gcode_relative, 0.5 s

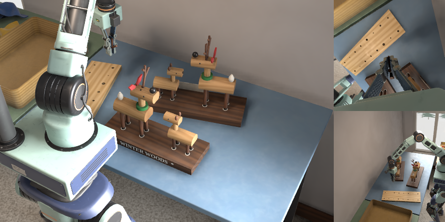R 523 230 198, 0 3 -100, 98 -20 -1, 7. Base. Camera -602 -708 1208, 63 38 -68, 51 -86 -2

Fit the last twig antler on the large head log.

G91 G1 X-48.4 Y-65.2 Z77.4 A-0.6 B0.4 C-19.6 S0.0
